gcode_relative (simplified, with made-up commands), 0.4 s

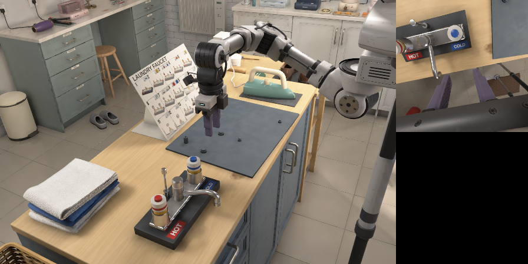R 571 324 269, -1 -1 -100, 6 -100 1, 40. Base. Camera 106 1108 838, 46 -70 -54, -85 -52 -5

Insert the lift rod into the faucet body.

M2
